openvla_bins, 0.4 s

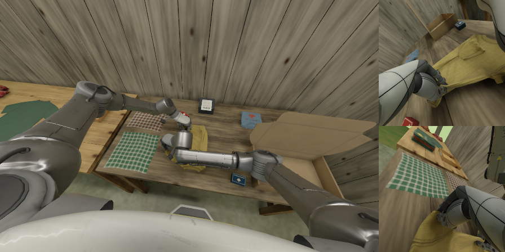R -124 138 756, -3 60 80, -77 -52 37, 0, tips 19 49 131, 23 63 136, 6 59 134, -12 56 132. L -33 35 849, -2 62 79, -99 -13 8, 0, tips 19 -51 132, 27 -62 136, 6 -59 134, -11 -55 132. Base. Head 9 52. Camera 734, 0 -62 -79

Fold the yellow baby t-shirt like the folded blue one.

140 121 115 132 116 122 0 128 128 128 128 128 128 128 128 128 128 128 128 129 122 119 128 125 130 0 128 128 128 128 128 128 128 128 128 128 128 128 128 128 128 128 128
